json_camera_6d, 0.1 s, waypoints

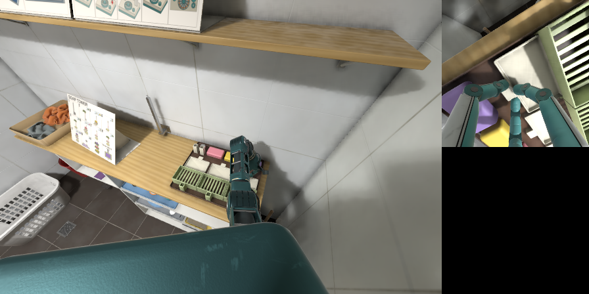R 137 152 837, -4 73 68, -98 9 -16, 17, tips 0 -22 152, 4 2 150, -21 12 152. Base. Head 83 49. Camera 1557, 0 -66 -75
{"arm": {"position": [0.137, 0.152, 0.837], "rotation": [0.176, 0.679, -0.713, -0.983, 0.089, -0.158], "gripper": 0.017, "thumb": [0.000, -0.022, 0.152], "index": [0.004, 0.002, 0.150], "middle": [-0.021, 0.012, 0.152]}, "base": [0.000, 0.000, 0.000], "head": [1.448, 0.850]}

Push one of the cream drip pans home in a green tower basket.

{"arm": {"position": [0.136, 0.156, 0.835], "rotation": [0.176, 0.678, -0.713, -0.983, 0.089, -0.158], "gripper": 0.002, "thumb": [0.000, -0.012, 0.148], "index": [-0.005, -0.003, 0.145], "middle": [-0.009, 0.006, 0.147]}, "base": [0.000, 0.000, 0.000], "head": [1.448, 0.850]}
